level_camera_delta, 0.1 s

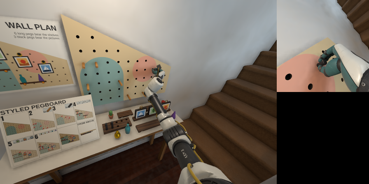R 148 265 775, -39 0 92, 92 0 39, 8, tips 14 34 124, 24 55 125, 6 57 125, -10 43 56, -22 42 51. Base. Head -40 26. Camera 648, 4 52 85, 100 -7 0

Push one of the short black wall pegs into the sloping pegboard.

R499500502500500500508t500495500i500505500m500505500r500499500l500500500 B500500500
